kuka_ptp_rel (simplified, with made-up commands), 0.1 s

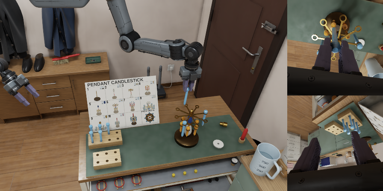R joints 12 56 -52 112 -37 -17 36, 349 -147 299, 21 57 -79, -94 34 0, 60. L joints 8 12 53 88 3 -103 -47, 318 633 338, 1 0 -100, -17 98 0, 19. Torso joints 772. Base. Camera 1217 373 1016, -78 3 -63, 3 100 2

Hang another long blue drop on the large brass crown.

R: PTP_REL {A1 -0.02, A2 0.06, A3 0.01, A4 0.02, A5 0.00, A6 0.02, A7 0.00}
L: PTP_REL {A1 1.20, A2 2.55, A3 1.14, A4 -4.08, A5 0.80, A6 1.19, A7 1.07}
L: GRIP(9.9)
